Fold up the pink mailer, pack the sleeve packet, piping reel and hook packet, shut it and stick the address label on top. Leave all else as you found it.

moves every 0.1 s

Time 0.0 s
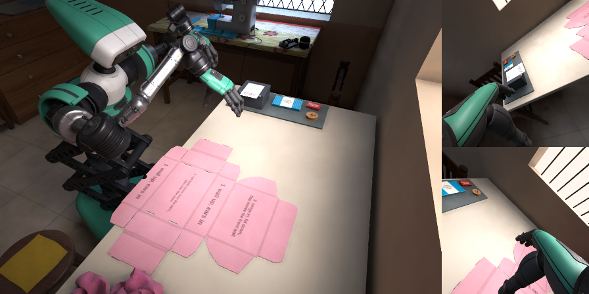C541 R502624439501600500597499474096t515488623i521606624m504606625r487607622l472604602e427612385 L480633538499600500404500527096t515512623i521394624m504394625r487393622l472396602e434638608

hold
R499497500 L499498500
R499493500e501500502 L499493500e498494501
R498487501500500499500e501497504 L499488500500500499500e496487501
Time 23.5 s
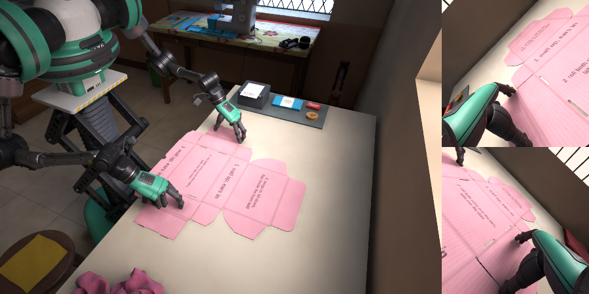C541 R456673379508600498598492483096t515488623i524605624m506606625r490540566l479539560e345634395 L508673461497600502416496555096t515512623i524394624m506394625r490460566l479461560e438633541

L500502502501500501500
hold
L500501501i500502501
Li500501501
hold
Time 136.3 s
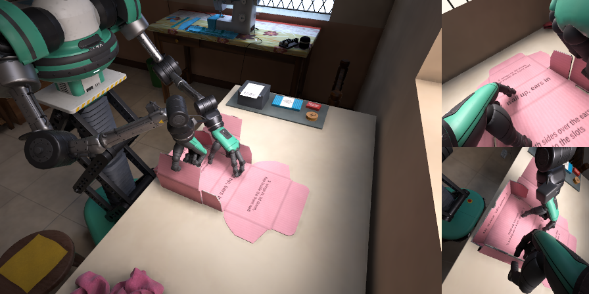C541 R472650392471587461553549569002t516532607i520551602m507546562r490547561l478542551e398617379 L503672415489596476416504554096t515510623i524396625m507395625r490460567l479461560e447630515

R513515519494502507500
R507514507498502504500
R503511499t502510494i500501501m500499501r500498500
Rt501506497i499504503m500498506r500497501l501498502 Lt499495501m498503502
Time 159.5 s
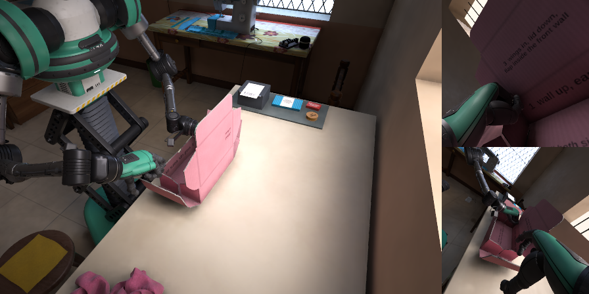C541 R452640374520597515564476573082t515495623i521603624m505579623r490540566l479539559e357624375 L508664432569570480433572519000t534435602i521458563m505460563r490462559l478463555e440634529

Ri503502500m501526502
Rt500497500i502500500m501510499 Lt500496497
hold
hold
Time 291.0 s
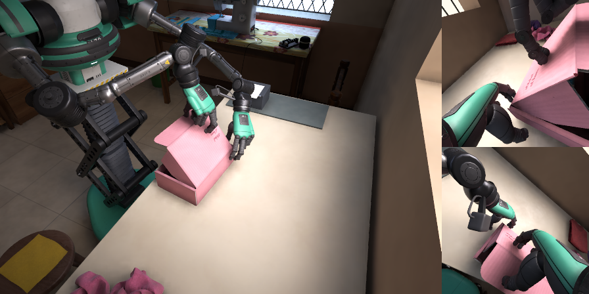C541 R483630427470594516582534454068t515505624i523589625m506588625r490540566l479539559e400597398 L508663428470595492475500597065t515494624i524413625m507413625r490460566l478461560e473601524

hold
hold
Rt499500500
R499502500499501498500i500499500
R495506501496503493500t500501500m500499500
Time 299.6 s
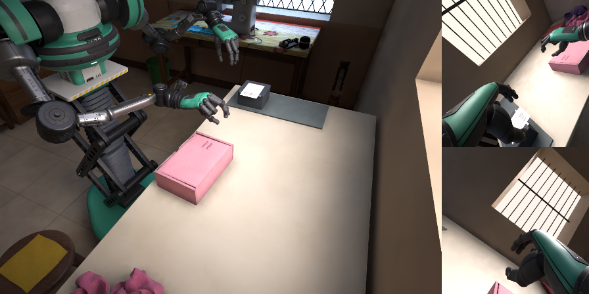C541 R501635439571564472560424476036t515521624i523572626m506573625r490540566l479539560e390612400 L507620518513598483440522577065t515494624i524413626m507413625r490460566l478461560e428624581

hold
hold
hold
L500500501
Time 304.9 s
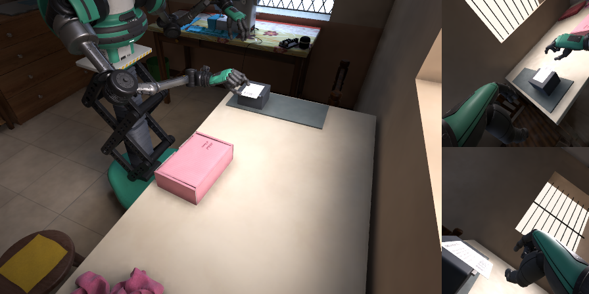C541 R524643502580555477553417485027t515517625i515576625m506543575r490540566l479539560e417616455 L522621582515598485431521570065t515494624i524413626m507413625r490460566l478461560e436624635

R500507500499500497500t501500500i500497500m500500499r500499500l501500500
R500507500499500497500t500504500i500496500r500500501l501500500
R500507499499500497500t500501500i499500500m500500501r500500501
R500507499499500497500t500509499i500492499m500500499r500501499l500500499
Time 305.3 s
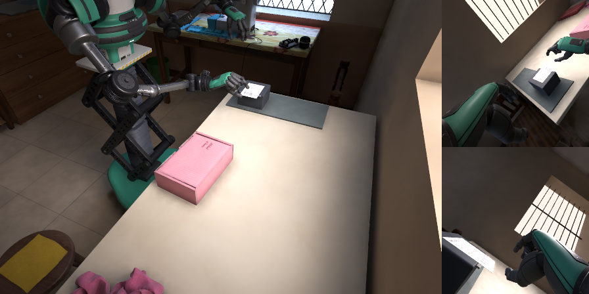C541 R525646502583551476549414486022t515521624i515572625m506543574r490540566l479539560e417618456 L522621582515598485431521570065t515494624i524413626m507413625r490460566l478461560e436624635

R500507500500500497500t500502500i500498500m500500501r500500499l499500500
R499508500500500497500t500504499i501496499m499500500
R499507501499500497500t500498500i500502500m500500501r500500501l500500501
R500507500499500497500
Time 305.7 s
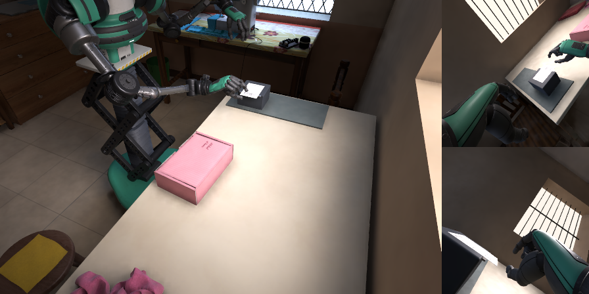C541 R524649502585547475545412487017t515524624i516569625m506543574r490540566l478539560e417619458 L522621582515598485431521570065t515494624i524413626m507413625r490460566l478461560e436624635

R500507500499500497500
R500507500499500497500i499501501
R499507500499500497500
R499508500499500497500e503501506
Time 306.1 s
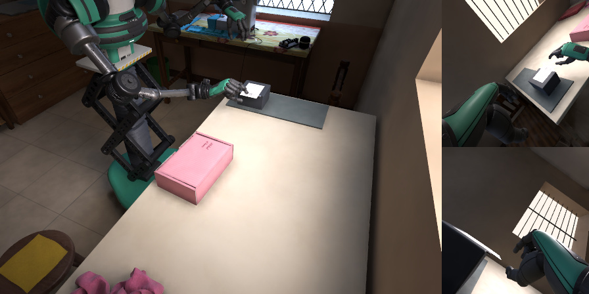C541 R524652502587543475541410488019t515523624i515571626m507543574r490540566l479539560e417620461 L522621582515598485431521570065t515494624i524413626m507413625r490460566l478461560e436624635

R501507501499500497500t500501501i500499500
R507504507500500498500t500504500i501494499m500500499r500500499l500500499
R512502513t500502500i500498499m499500500
R515500516i500499500
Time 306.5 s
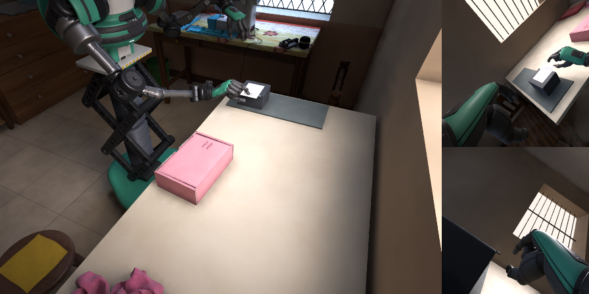C541 R528654505588541475539409488015t515526624i515567625m506543574r490540566l478539559e420621466 L522621582515598485431521570065t515494624i524413626m507413625r490460566l478461560e436624635

R514500516m500500501
R509500510r500500501
hold
hold
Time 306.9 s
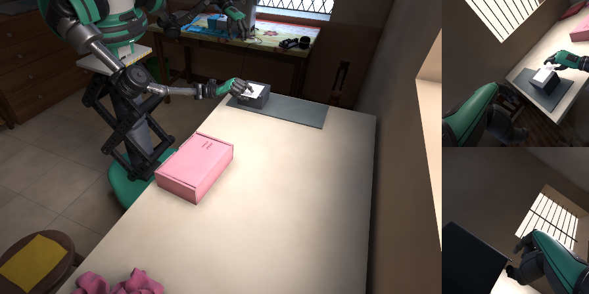C541 R531654509588541475539409488015t515525624i515568626m506543574r490540566l478539559e422621472 L522621582515598485431521570065t515494624i524413626m507413625r490460566l478461560e436624635

Rt500502500i500497500
Rt500504500i500495500
Ri500495500
Rt499504500i500494500
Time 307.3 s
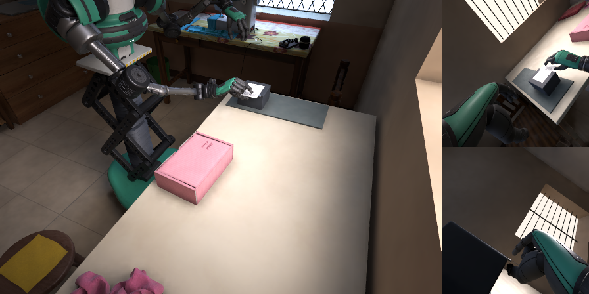C541 R531654509588541475539409488009t516529624i515563626m506543574r490540566l478539559e422621472 L522621582515598485431521570065t515494624i524413626m507413625r490460566l478461560e436624635

Rt499504500i500494500
Ri501494500
Rt500504500i501494500
Rt501504500i501494500
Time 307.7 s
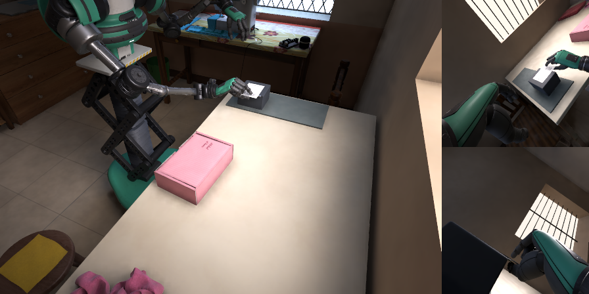C541 R531654509588541475539409488001t515533624i516556626m506543575r490540566l478539559e422621472 L522621582515598485431521570065t515494624i524413626m507413625r490460566l478461560e436624635

Rt500504500i500494499
Rt500504500i500495499
Rt500504500
Rt500501500i500499500
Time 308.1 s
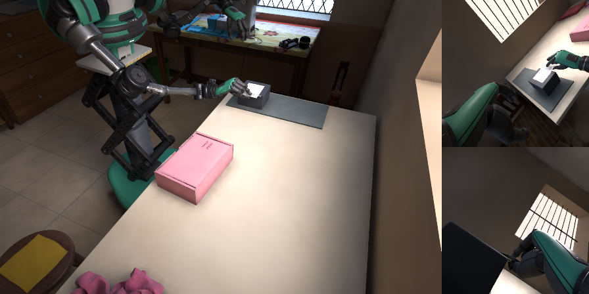C541 R531654509588541475539409488000t515537625i516552626m506543575r490540566l478539559e422621472 L522621582515598485431521570065t515494624i524413626m507413625r490460566l478461560e436624635

Rt501507497i502492497m500500498r500500499
Rt502515494i503484493m500500497r500500497l501500497
Rt502520492i504479490m500500497
Rm500500497r500500497
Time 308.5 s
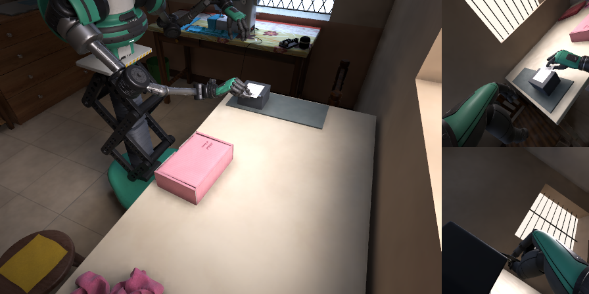C541 R531654509588541475539409488000t515538624i517550625m506543571r490540564l479539557e422621472 L522621582515598485431521570065t515494624i524413626m507413625r490460566l478461560e436624635

Rt502520492m500500497r500500497l501501498
Rm500500497r500500497l501501498
Rm500500497r500500497l500500498
Rm500500497r500500497l500500498
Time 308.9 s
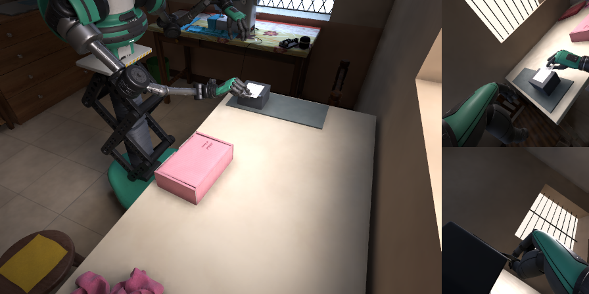C541 R531654509588541475539409489000t515539623i517550625m506543568r490540560l479540554e422621472 L522621582515598485431521570065t515494624i524413626m507413625r490460566l478461560e436624635

Rm500500497l500500498
Rm500500497r500501497l500501498
hold
R499499500m500501498l500501499
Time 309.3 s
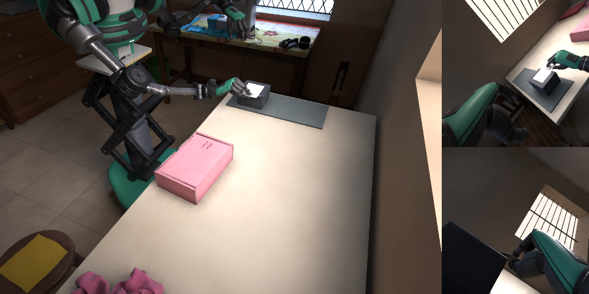C541 R531654509588541475539409489000t515539623i517550625m506543564r491541557l479541552e422621472 L522621582515598485431521570065t515494624i524413626m507413625r490460566l478461560e436624635

R499492499r499501499l500501499
R498485498
R499477497
R500472499t503516494m500501499r500502499e502492485
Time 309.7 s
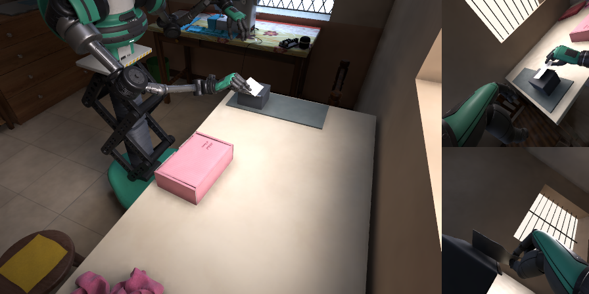C541 R531647508588541475539409488000t515540623i517550625m506544563r490542556l478542551e422620468 L522621582515598485431521570065t515494624i524413626m507413625r490460566l478461560e436624635

R501467501e504490486
R501467503e504491489
R501478501
hold
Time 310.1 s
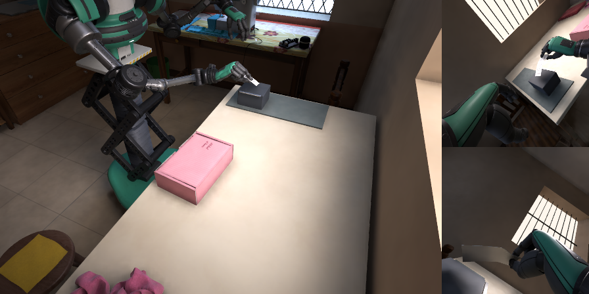C541 R531636509588541475539409488000t515540623i517550625m506545562r490543556l478542551e423616463 L522621582515598485431521570065t515494624i524413626m507413625r490460566l478461560e436624635

R500499500
hold
hold
B501493498
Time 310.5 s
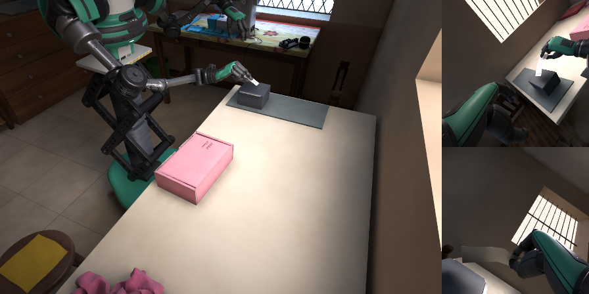C541 R531636509588541475539409489000t515540623i517550625m506545562r490543556l478542551e423616463 L522621582515598485431521570065t515494624i524413626m507413625r490460566l478461560e436624635

B503480493
R499499497 B505465489
B506453485
B507445482
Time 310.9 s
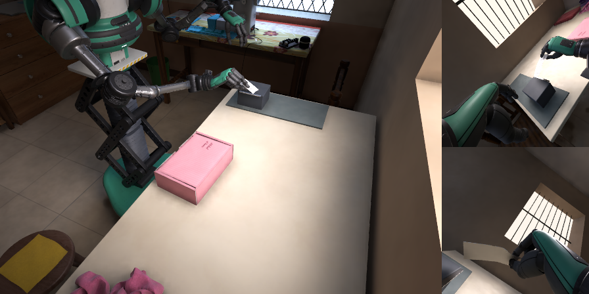C541 R525636488587541471539409487000t515540623i517550625m506545562r490543556l478542551e417616450 L518621562514598484434521572065t515494624i524413626m507413625r490460566l478461560e434624621

B507441480
B507440480
B507443482
B507451484
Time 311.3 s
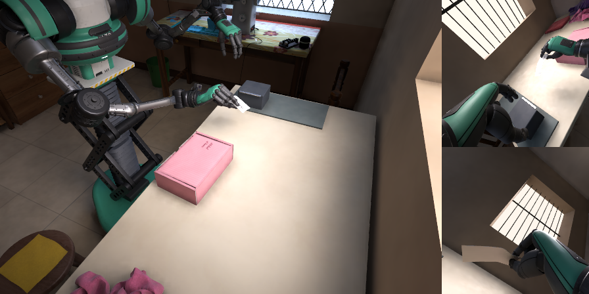C541 R513636456585541467538409485000t515540623i517550625m506545562r490543556l478542551e403616424 L510620530513598484438521576065t515494624i524413626m507413625r490460566l478461560e431624594

B505461487
B503473491
B502487495
hold
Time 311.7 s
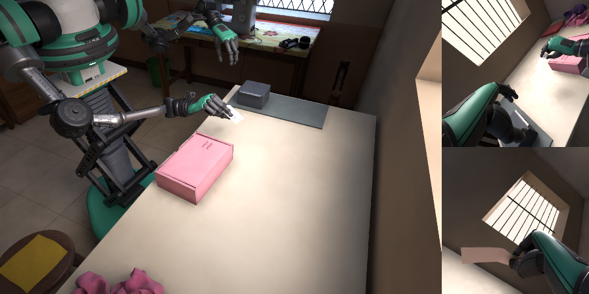C541 R508636443584541465537409484000t515540623i517550625m506545562r490543556l478542551e395616412 L507620517513598484440521577065t515494624i524413626m507413625r490460566l478461560e428624581

hold
hold
hold
hold
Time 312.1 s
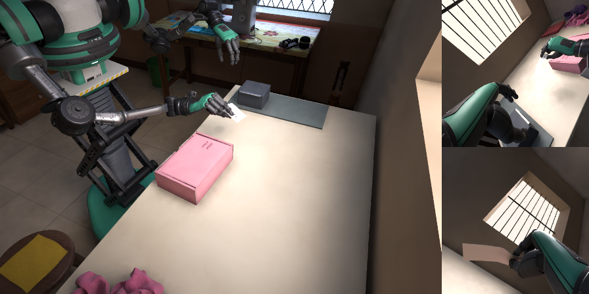C541 R509636445584541465537409484000t515540623i517550625m506545562r490543556l478542551e396616412 L508621518513598484440521577065t515494624i524413626m507413625r490460566l478461560e429624581

hold
hold
hold
hold
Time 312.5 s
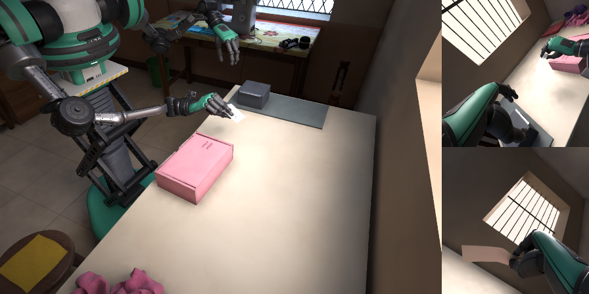C541 R509636445584541465537409484000t515540623i517550625m506545562r490543556l478542551e396616412 L508621518513598484440521577065t515494624i524413626m507413625r490460566l478461560e428624581

R486499484495499498500 L496504478501502501500t500498500i500501500m500502500
R473499469490498495500 L492509457503503501500t500493500i500507500m500507500
R467499461488497494500 L490511447503504501500t500488500i500512500m500512500
R467498461488496494500e472488463 L490511447503504502500t500488500i500512500m500512500
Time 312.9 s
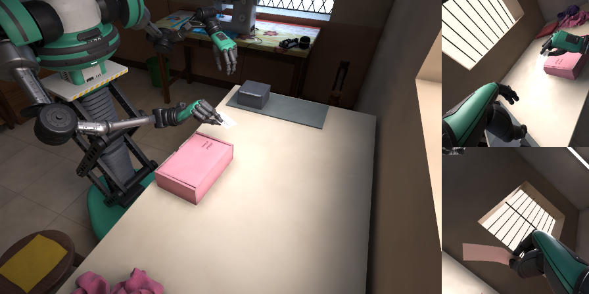C541 R498635432587530462532405498000t515540623i517550625m506545562r490543556l478542551e387615402 L504624501510599487443517581048t515485624i524422626m507422626r490460566l478461560e434623579

R468498462488496494500e472485465 L491511449503504502500t500489500i500512500m500513500
R468498463488497494500e472486469 L491511450502503502500t500490500m500507500e524504476
R468499463488497494500e471486473 L491511449502504502500t500492500i500506500m500506500e522507470
R467498462488497494500e471485476 L491511448502504502500t500497500i500504500m500504500e521506466
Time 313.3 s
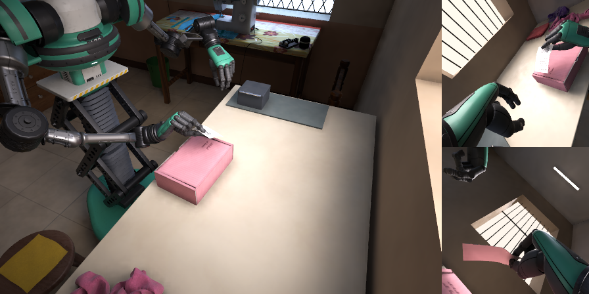C541 R484634417591516462524404517000t515540623i517550625m506545562r490543556l478542551e375609388 L500629480506599491448511585026t515474625i524433626m507433626r490460566l478461560e445624569

R467498461488497494500e471484479 L491510448503504501500i500502500m500502500e518505463
R470498465489497495500e474485483 L490511449503504501500t500495499i499504499m499504499r500499499l501500499
R482499478493498497500e485491490 L490511449502504502500t500498500i500501500m499500500r500499500l501500500
R494500493 L490511449502504502500
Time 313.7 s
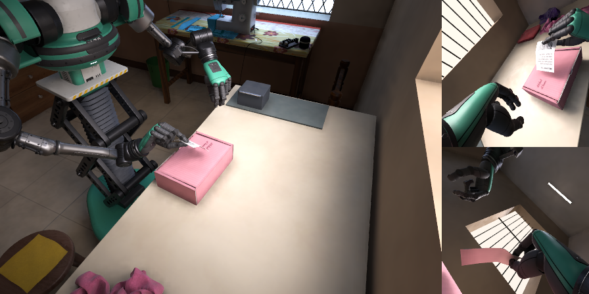C541 R474633405593506464518406530000t515540623i517550625m506545562r490543556l478542551e365603381 L495634458503600495453506588020t515471624i524435625m506435625r490460566l479461559e452626552

R500500500 L491511450502504502500m500499500r500500501
L492511450502504502500
L491511449502504501500
L491510452502503501500
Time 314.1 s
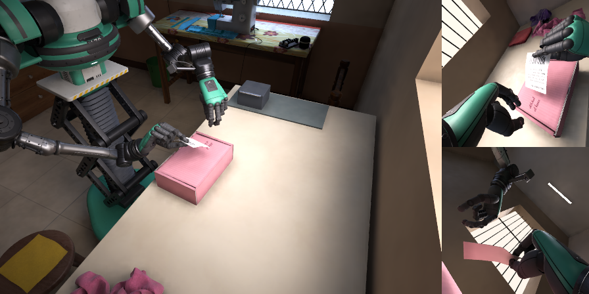C541 R474633405593506464518406530000t515540623i517550625m506545562r490543556l478542551e365603381 L491639436501600500458501591022t515472625i524435626m506435625r490460566l479461560e455625534

L494506470501502501500
L498502490
hold
R500499501 L501500502
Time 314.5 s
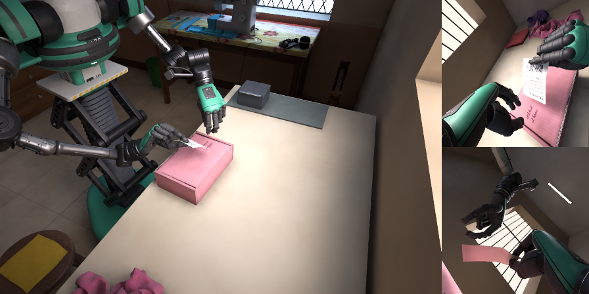C541 R474633405593506464518406530000t515540623i517550625m506545562r490543556l478542551e365603381 L490640431500600500459500591022t515472625i524435626m506435625r490460566l479461560e455624527

R500502500
R499514497
R498525495
R497526494
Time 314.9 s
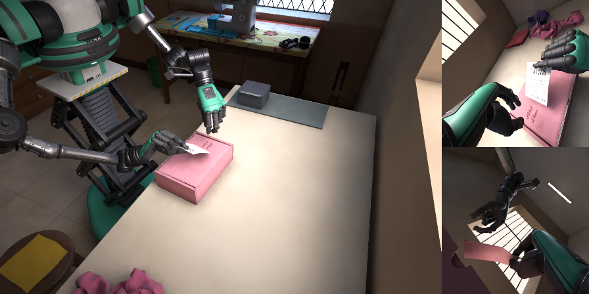C541 R473640404593506464518406530000t515540623i517550625m506545562r490543556l478542551e366606383 L490640431500600500459500591022t515472625i524435626m506435625r490460566l479461560e455624527

R497521494
R496518495
R496516495
R498510497
